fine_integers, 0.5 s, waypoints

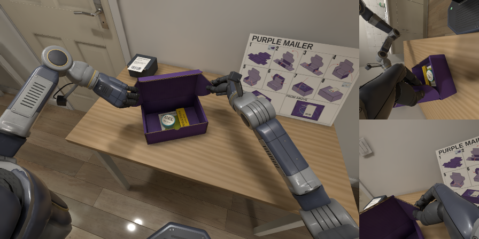R 613 9 952, 36 77 -53, 93 -36 12, 0, tips 16 37 125, 22 50 126, 4 51 125, -13 46 121, -28 49 109. L 497 272 936, 62 -27 -73, 51 85 12, 0, tips 14 -39 124, 19 -52 126, 3 -50 126, -13 -49 121, -28 -49 109. Base. Head 12 52. Camera 107 17 1384, 60 13 -79, 21 -98 0
61323,862,95227,-19393,-14263,-11690,0,1568,3717,12457,2157,5030,12565,421,5086,12488,-1267,4590,12117,-2786,4915,10913,49740,27213,93570,6976,22928,-1107,0,1427,-3856,12383,1889,-5185,12572,349,-5033,12579,-1286,-4883,12097,-2775,-4895,10874,0,0,0,2099,9060

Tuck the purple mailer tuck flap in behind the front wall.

59493,2022,94955,-22076,-10671,-13145,0,1868,5318,11856,2022,4149,12215,425,4922,12381,-1166,4517,12040,-2792,4910,10913,49449,25144,93363,2512,23408,49,56,1397,-5660,11680,1937,-3787,11980,422,-4673,12348,-1222,-4819,12066,-2771,-4879,10868,-7,-5,0,2095,9059
